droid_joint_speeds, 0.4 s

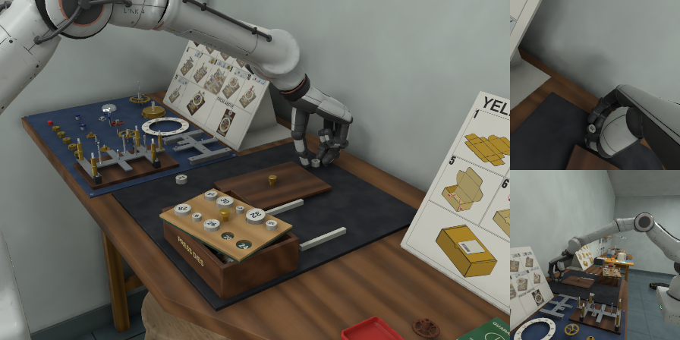R joints -10 44 71 -20 33 10, 846 140 29, 0 0 -100, 100 0 0, 24, tips 21 44 177, 33 89 178, 9 89 178, -14 57 94, -30 55 85. Torso joints 469. Base. Camera 178 -754 555, 44 78 -45, 87 -49 1

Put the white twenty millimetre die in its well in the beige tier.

[0.00, 0.00, -0.01, 0.00, 0.01, -0.01, 0.88, 0.000, 0.010, -0.002, 0.000, -0.004, -0.001, -0.002, -0.006, -0.002, 0.000, 0.000, -0.011, 0.001, 0.000, -0.010, 0.000, 0.000, 0.000, 0.000]
